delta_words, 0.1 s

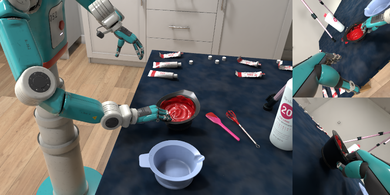R 41 554 670, 58 79 18, 76 -61 22, 0, tips 13 37 77, 14 44 85, 3 48 83, -8 55 80, -18 61 71. L -56 421 834, 0 100 0, -98 0 19, 63, tips 10 8 81, 14 -69 82, 3 -70 83, -8 -70 80, -19 -69 68. Camera 601, 0 57 82, 100 0 0

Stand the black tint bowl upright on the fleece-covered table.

R up 28 tipaway 0t505521481i499486496m500499500r500500500l500499500 L tipaway 0
